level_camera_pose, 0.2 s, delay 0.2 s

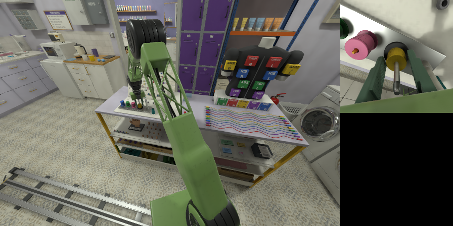R -268 599 817, 0 100 0, 89 0 46, 42. Base. Head -16 40. Camera 1495, 0 64 77, 100 0 0
R433650454500600500589500546042 B500500500 E500500

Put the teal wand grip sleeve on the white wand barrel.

R433642454500600500589500546042
